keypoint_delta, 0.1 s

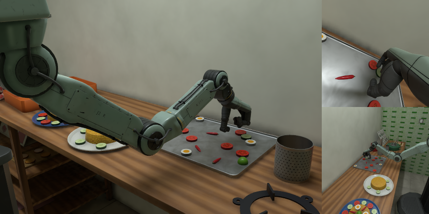R 273 510 1164, -1 100 -1, 84 1 54, 28, tips 22 24 129, 22 89 130, 8 53 89, -13 48 80. Base. Camera 547, -1 33 95, 100 4 0

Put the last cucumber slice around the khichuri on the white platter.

R532501491498500499504499506t500500500i500499500m500500500r500500500 B500500500
